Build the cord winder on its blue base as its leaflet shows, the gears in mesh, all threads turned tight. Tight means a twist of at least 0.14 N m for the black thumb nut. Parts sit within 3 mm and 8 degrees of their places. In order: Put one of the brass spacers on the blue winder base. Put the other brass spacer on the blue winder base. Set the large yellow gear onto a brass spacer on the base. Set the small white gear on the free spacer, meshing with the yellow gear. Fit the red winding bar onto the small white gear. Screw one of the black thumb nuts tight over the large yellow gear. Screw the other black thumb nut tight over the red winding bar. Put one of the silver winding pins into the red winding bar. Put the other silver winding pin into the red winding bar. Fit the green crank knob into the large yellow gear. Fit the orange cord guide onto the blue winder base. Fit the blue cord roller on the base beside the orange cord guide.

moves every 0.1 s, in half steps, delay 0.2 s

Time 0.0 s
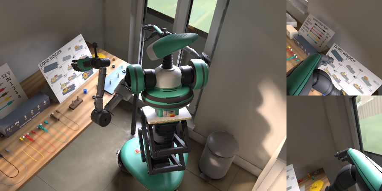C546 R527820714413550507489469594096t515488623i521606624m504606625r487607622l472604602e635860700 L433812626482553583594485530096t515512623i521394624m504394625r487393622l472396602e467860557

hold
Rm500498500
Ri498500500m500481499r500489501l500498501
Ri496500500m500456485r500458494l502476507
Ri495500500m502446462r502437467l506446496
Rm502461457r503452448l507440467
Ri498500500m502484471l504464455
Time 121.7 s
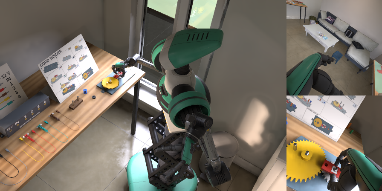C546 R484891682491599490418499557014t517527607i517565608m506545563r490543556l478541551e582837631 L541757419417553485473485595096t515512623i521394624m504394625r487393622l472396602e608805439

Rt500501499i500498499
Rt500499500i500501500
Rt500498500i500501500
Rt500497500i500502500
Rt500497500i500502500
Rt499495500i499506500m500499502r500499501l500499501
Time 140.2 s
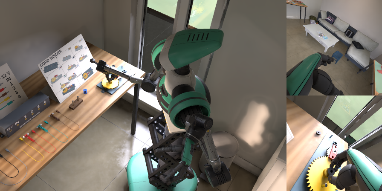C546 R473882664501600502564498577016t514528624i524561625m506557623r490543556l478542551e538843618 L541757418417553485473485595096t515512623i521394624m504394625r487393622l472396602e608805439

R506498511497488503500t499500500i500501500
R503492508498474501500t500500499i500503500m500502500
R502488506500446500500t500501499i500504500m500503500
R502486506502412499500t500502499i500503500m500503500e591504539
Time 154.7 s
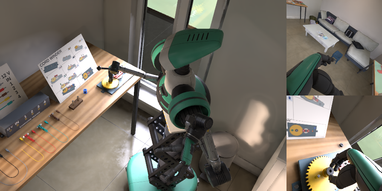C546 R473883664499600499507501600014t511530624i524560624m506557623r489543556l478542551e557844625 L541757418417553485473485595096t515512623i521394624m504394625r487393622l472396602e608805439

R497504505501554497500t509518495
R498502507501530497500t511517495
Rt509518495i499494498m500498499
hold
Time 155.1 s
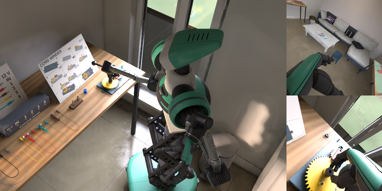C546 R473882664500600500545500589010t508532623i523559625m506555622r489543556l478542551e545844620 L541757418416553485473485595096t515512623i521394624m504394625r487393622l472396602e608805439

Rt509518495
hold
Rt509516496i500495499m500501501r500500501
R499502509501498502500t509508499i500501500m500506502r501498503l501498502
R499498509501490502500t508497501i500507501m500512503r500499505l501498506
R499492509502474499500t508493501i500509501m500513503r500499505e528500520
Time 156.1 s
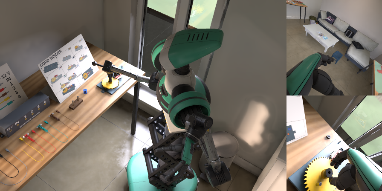C546 R474881666500600500523500597031t512523624i523568625m506568626r490541562l478539557e555844626 L541757419417553485473485595096t515512623i521394624m504394625r487393622l472396602e608805439

R500494500503382501500t500502500r500500502l500500502e607450574
R501494502501382502500t497502500r500500502
R498494501501382502500
R498494501501382502500r500499501
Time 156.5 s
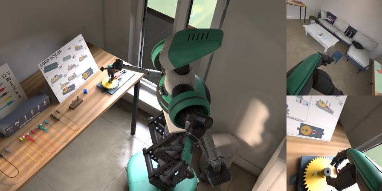C546 R474880665501600500439500579030t517524624i523569625m506569625r490541565l478540559e575835641 L541757419416553485473485595096t515512623i521394624m504394625r487393622l472396602e608805439

R496494499501386502500
R497496499501394502500
R496496499501402502500
R496498501501408502500e462412570
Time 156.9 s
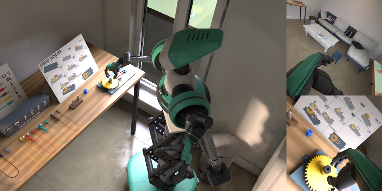C546 R474880665501600501402501522029t515525624i523569625m506569625r490540566l478540560e581815661 L541757419416553485473485595096t515512623i521394624m504394625r487393622l472396602e608805439

R496498501500412500500
R496500501500410500500
R496500499500398500500
R497502497498388501500
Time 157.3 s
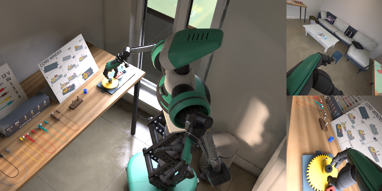C546 R474880665501600501408502460029t515525624i523569625m506569625r490540566l478540560e572803671 L541757419417553485473485595096t515512623i521394624m504394625r487393622l472396602e608805439

R496502493498382501500
R496502493498382501500
R496500495500386500500
R497498499500390500500
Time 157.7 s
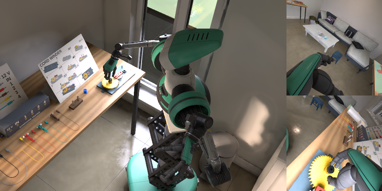C546 R473881665500600501462501408029t515525624i523569625m506569625r490540566l478540560e553804673 L541757419416553485473485595096t515512623i521394624m504394625r487393622l472396602e608805439

R499498498502388499500
R499498498502386499500
R497500499502394499500
R497500499502406499500
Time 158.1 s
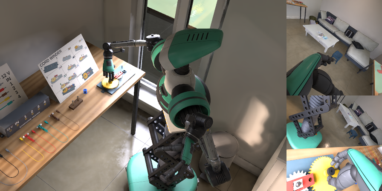C546 R473880666499600500537501407029t515525624i523569625m506569625r490540566l478540560e535806668 L541757419417553485473485595096t515512623i521394624m504394625r487393622l472396602e608805439

R497504499502428499500
R499508498502448499500
R500512500502472499500
R500512500
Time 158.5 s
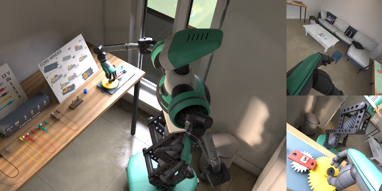C546 R473881666500600500582500443029t515525624i523569625m506569625r490540566l478540560e527808663 L541757419417553485473485595096t515512623i521394624m504394625r487393622l472396602e608805439

R500508500
hold
hold
R500500500
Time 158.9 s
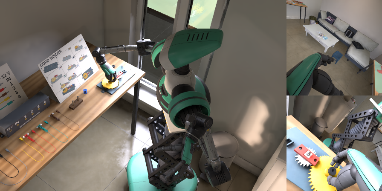C546 R473883666500600501586500450029t515525624i523569625m506569625r490540566l478540560e526809663 L541757419417553485473485595096t515512623i521394624m504394625r487393622l472396602e608805439

hold
Rt500505500i500495500m500496500
R500500500500502500500
R500500500500504500500i500495500m500496500
R500500500500506500500t500499500i500494500m500495500
R500500500500506500500i500499500
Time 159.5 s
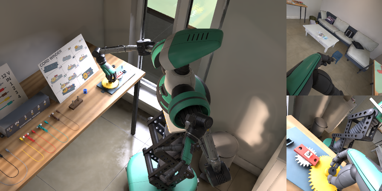C546 R473883666500600501586501449022t515528624i523565626m506566625r490540566l478540560e526809662 L541757419417553485473485595096t515512623i521394624m504394625r487393622l472396602e608805439

R500500500500506500500t500501500i500498499m500500499
R500500500500510500500t500509498i499496498m500499499r500500499l501500499
R498500501498512501500t501515496i499492498m500495498r500500497l501500497
R500498500498516501500t502518495i499491497m499492497
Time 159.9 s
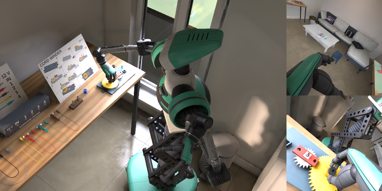C546 R473883666500600501583501444020t515528624i524563625m506564625r490540566l478540559e527809663 L541757419416553485473485595096t515512623i521394624m504394625r487393622l472396602e608805439

R500498500500522500500t502516495i499490497r500500497l501500497
R500498500500536500500m500492497r500500497
R500498500500554500500t502516495m500492497r500500497l500500498
R501498502500578500500t502511497i498494498m500495498r500500497l500500498
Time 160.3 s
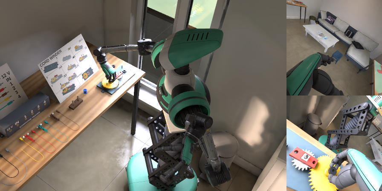C546 R473883666500600501573501432018t515530624i524562625m506563625r490540562l479540556e528809663 L541757419417553485473485595096t515512623i521394624m504394625r487393622l472396602e608805439

R501498502497600499500r500501497l500500498
R501496504498612501500t502512497i498493498m500494498r500501497l500501498
R502496506498612501500t503513497i499492498m500493498l500501498e592470535
R502494506500610500500t503515496i499490497m499491497r500501498
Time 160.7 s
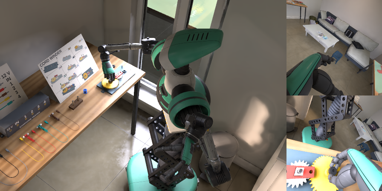C546 R473883665500600500519500402018t514530624i524562625m506564625r490541558l479540553e540807669 L541757419417553485473485595096t515512623i521394624m504394625r487393622l472396602e608805439

R503494508500614500500m499490496l500501499
R503494509501616502500m499489495r499501499l500501499
R502492512501614502500i497489496r499502499
R502492512501608504500t502512496i497488496
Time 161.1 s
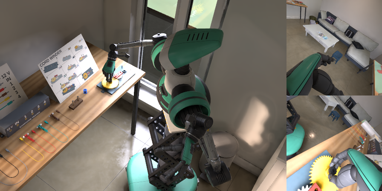C546 R473883664501600500453501412017t515532624i525563626m506565626r490541556l478541552e559803673 L541757418417553485473485595096t515512623i521394624m504394625r487393622l472396602e608805439

R502492512501596504500e566490491
R501492510501586504500e557510481
R501492510499582503500t498510496i497484495e551536468
R503492509501584502500e548566448
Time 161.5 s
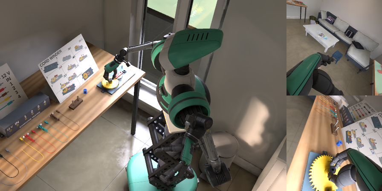C546 R473884664501600500407501463017t518533624i525566626m506565626r490543556l478542551e573802671 L541757418417553485473485595096t515512623i521394624m504394625r487393622l472396602e608805439

R503492509501590502500e540594425
R505494509503598501500t497511497m500493497e523610406
R506498506502608499500e496614394
R504500505501616497500i496483494m501502501e466608391
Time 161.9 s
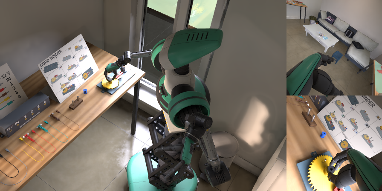C546 R473883665500600499405500530013t517533623i526566626m506557622r490543556l478542551e581819658 L541757419417553485473485595096t515512623i521394624m504394625r487393622l472396602e608805439

R504502505501622497500t499510497i496484495m500501501
R504504507501622497500e415578408
R504506505501622497500t500513496i497488496e397560419
R504506505501618496500t501516495
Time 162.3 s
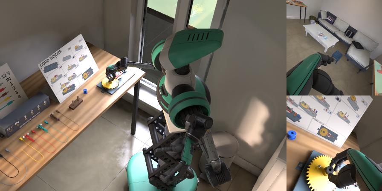C546 R473883664499600499457501590015t515530624i524562626m506557623r490543556l478542551e571838637 L541757418417553485473485595096t515512623i521394624m504394625r487393622l472396602e608805439

R503506503501606496500
R503508503501588496500t505518495i498493497
R503508503501566496500
R504506505501544496500
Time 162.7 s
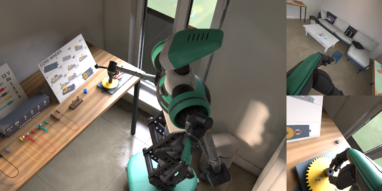C546 R473882665498600499521501598015t511528624i524559625m506557623r490543556l478542551e551844624 L541757418417553485473485595096t515512623i521394624m504394625r487393622l472396602e608805439

R504506505501522497500t509518495
hold
hold
R503504508501498497500t508516496i499495498
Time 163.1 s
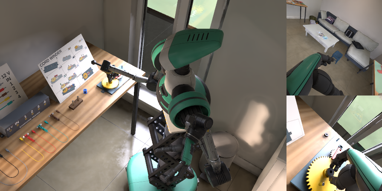C546 R473882664498600500546501589015t511528624i523559624m506557623r490543556l478542551e545844621 L541757418417553485473485595096t515512623i521394624m504394625r487393622l472396602e608805439

R503502508501494497500t503507499i500498500e508498512
R503498508501480497500t499500500i500501500
R503492508501462497500t500499500i500501500m500501500
R502490506502430499500t500500499i500502500m500503500
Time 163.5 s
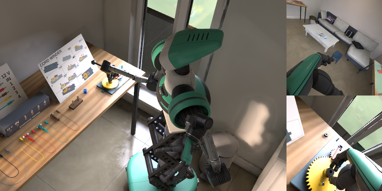C546 R473882665499600500541501591018t511525624i523559625m506557623r490543556l478542551e547844623 L541757418417553485473485595096t515512623i521394624m504394625r487393622l472396602e608805439

R501488504502400499500t500500499i500503500m500503500
R503490501504382499500t500499499i500504500m500504500e616470569
R502492499503378501500t500499500i500505500m500506501r500499501l500499501e615452578
R500494500503378501500t502501501i500505501m500506502r500499502l500500503e604436583
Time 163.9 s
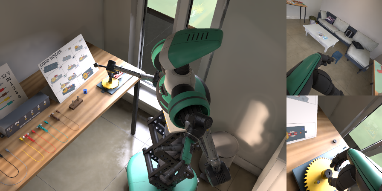C546 R473881666500600500482500598023t511524624i523563624m506560623r490543556l478542551e564841632 L541757419417553485473485595096t515512623i521394624m504394625r487393622l472396602e608805439

R498494501501380502500t503502501m500505502r500498506l500499504
R497496499503380501500m500504501r500499504l501497504
R497496499501380502500t502501500i500501500l501498504
R497496499501388502500r500498503l501499504
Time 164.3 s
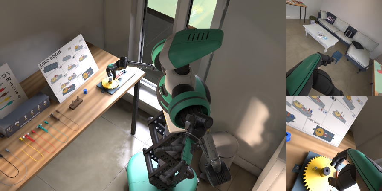C546 R473880665501600500415500553028t514524624i523568625m506567625r490541561l478540555e580827650 L541757419416553485473485595096t515512623i521394624m504394625r487393622l472396602e608805439

R498498501501400502500r500498503
R498500501501408502500r500499503e461406572
R498502501502412499500
R497500503502414499500r500501501e456498515
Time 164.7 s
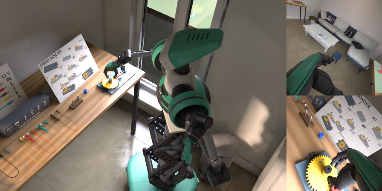C546 R474880665500600500400500492029t515525624i523568625m506568625r490539564l479539559e577804669 L541757419416553485473485595096t515512623i521394624m504394625r487393622l472396602e608805439

R498502501500406500500r500501501e449530498
R499504496498392501500r500501501
R497504492500382500500
R496504493500380500500
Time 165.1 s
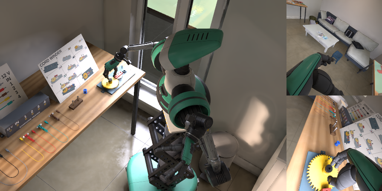C546 R473881665500600500431500428028t515525624i523568625m506568625r490540565l479539559e566806671 L541757419416553485473485595096t515512623i521394624m504394625r487393622l472396602e608805439

R496502495502382499500
R499500498502386499500
R499500498502386499500
R499500498502384499500
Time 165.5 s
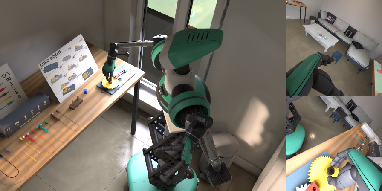C546 R473881665499600500495500400028t515525624i523568625m506568625r490540566l479539559e544805671 L541757419417553485473485595096t515512623i521394624m504394625r487393622l472396602e608805439

R499500498502386499500
R500500500504398499500
R500504500504416499500
R500508500504436499500
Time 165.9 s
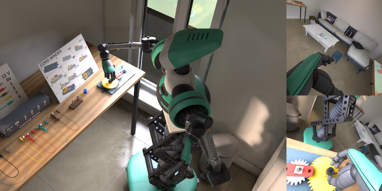C546 R473880665499600499566500425028t515525624i523568625m506568625r490540566l479539559e529808665 L541757419417553485473485595096t515512623i521394624m504394625r487393622l472396602e608805439

R502510499502458499500
R501512502502480499500
R501512502
hold
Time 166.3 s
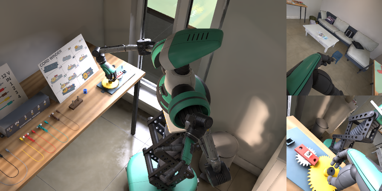C546 R473882666499600500590500456028t515525624i523568625m506568625r490540566l479539559e526809662 L541757419417553485473485595096t515512623i521394624m504394625r487393622l472396602e608805439

hold
hold
Rt500505500i500495500m501496500
R500500500500502500500
R500500500500504500500t500505500i500495500m500496500
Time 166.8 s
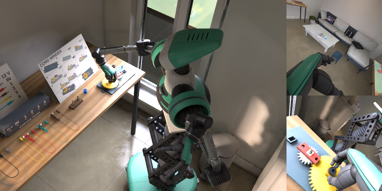C546 R473883666500600500590500457028t515525624i523568625m506568625r490540566l479539559e526809662 L541757419417553485473485595096t515512623i521394624m504394625r487393622l472396602e608805439

R500500500500506500500t500499500i500495500m500496500
R500500500500508500500t500501500i500499500m499500500
R500500500500508500500t501508498i500497499m500498499r500500499
R500500500500510500500t502515496i499495498m500495498r500500497l501500498
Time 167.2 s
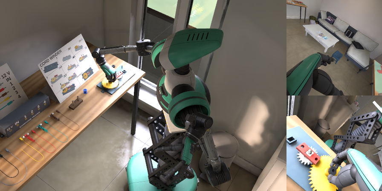C546 R473883666500600500589500454021t515528625i524563626m506564625r490540566l479539559e526809662 L541757419417553485473485595096t515512623i521394624m504394625r487393622l472396602e608805439

R500500500500514500500t502518494i499492497m500493497
R500498500500520500500r500500497l501500497
R500498500500528500500m499492497r500500497
R502498499500546500500t502516495l501500497
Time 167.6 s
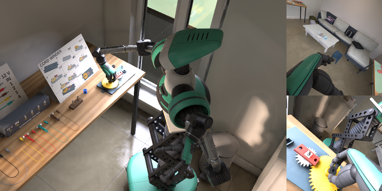C546 R473883666500600500585500447017t515531624i524562625m506564625r490540563l479539557e527809662 L541757419417553485473485595096t515512623i521394624m504394625r487393622l472396602e608805439

R502498499499564498500r500500497e527492516
R502498499497590499500l500500498
R503498501498610501500r500501497l500500498
R503496503498614501500
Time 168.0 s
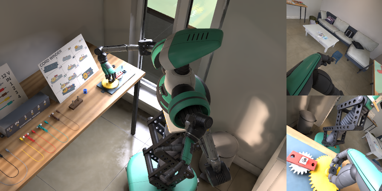C546 R473883666500600501553500415017t515531624i524562625m506564625r490540559l479539554e532808665 L541757419417553485473485595096t515512623i521394624m504394625r487393622l472396602e608805439

R502494506498608501500
R502494506498606501500r500501499l500501499
R503494508501606502500
R501492508501606502500t502514496i498491497m500490496r499501499l500501499e599482507
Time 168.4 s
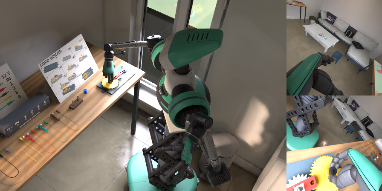C546 R473883665501600500490500401017t514532624i524563625m506565625r490541557l479539552e549804672 L541757419417553485473485595096t515512623i521394624m504394625r487393622l472396602e608805439

R501490510501606502500e591480501
R501490510501604502500t501512496i498488496m500488495r500501499l500501499e581484496
R501492510501598502500e577508483
R501492510501592504500e572542463
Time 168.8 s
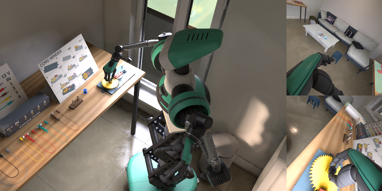C546 R473884664501600500426501433017t516534624i524566626m506567626r490542556l478540551e566801673 L541757418417553485473485595096t515512623i521394624m504394625r487393622l472396602e608805439

R503492509501590504500t498510497i497486496m499487495r499501500l500501500e565562449
R503492509501592504500e552578434
R504492511501594502500e536592418
R504494511502600499500
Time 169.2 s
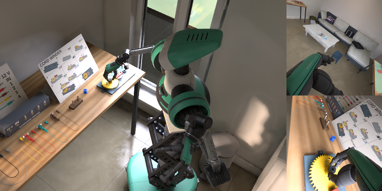C546 R473884664501600499400501490017t518534624i525566626m507566626r490543556l478542551e579812664 L541757418417553485473485595096t515512623i521394624m504394625r487393622l472396602e608805439

R504496513502612499500t495512496m500490496
R506498511502622499500m500494497
R506498511501626497500t494515495m500497499e431588394
R508500510503626497500e407568411
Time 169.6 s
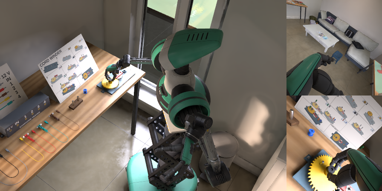C546 R473884664499600498425501566017t519531625i525564626m506560624r489543556l478542551e578833642 L541757418417553485473485595096t515512623i521394624m504394625r487393622l472396602e608805439

R508500512503624495500e391550420
R508502510501618496500t495518494i498491497m500499500e390530442
R509502508501604496500e398514460
R506502506501582497500t500519494i499494498m500498499e416504471
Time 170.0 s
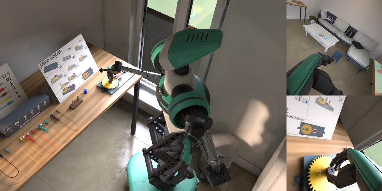C546 R472883664499600499490501599018t516527625i524561625m506558623r489543556l478542551e559844626 L541757418417553485473485595096t515512623i521394624m504394625r487393622l472396602e608805439

R504502507501562496500t504519495i499495499e435500477
R504502507501540496500t506518495
Rt508518495
R502500506t509519495
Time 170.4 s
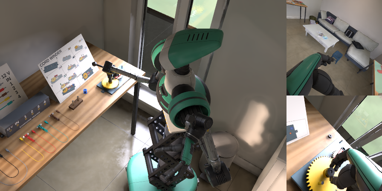C546 R473883665499600499542501591014t508529624i523559625m506557622r489543556l478542551e546844621 L541757418417553485473485595096t515512623i521394624m504394625r487393622l472396602e608805439

Rt510518495i499496498
hold
Rt507513497i499497499
R501498508502498499500t502504499i500499500
R499496509502494499500t500499500i500500501m500501500
